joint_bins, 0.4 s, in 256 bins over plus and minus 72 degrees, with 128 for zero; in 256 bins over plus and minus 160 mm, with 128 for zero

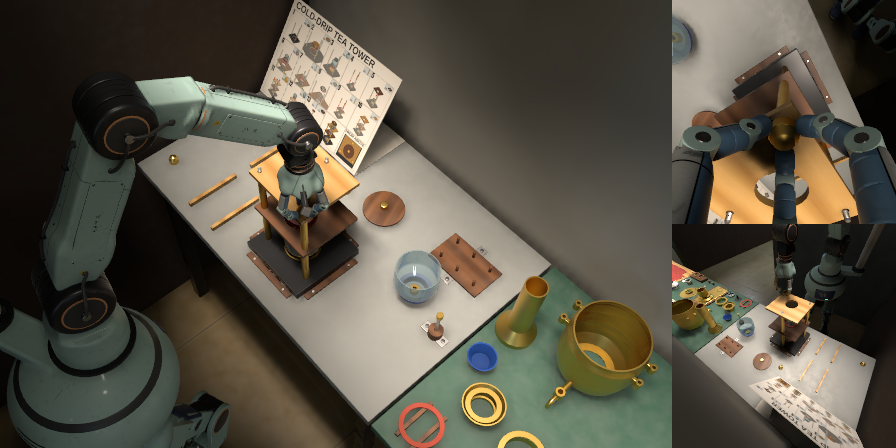R joints 34 16 107 5 51 -131, 377 -249 1031, 0 0 -100, -7 100 0, 24, tips 0 -20 147, 17 10 147, -17 11 147. Torso joints 290. Base. Camera -377 -677 2256, 51 24 -83, 43 -90 1

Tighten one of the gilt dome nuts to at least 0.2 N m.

128 128 128 127 128 213 8 128 145 118 107 116 112 148 116 112 128 128 128 128
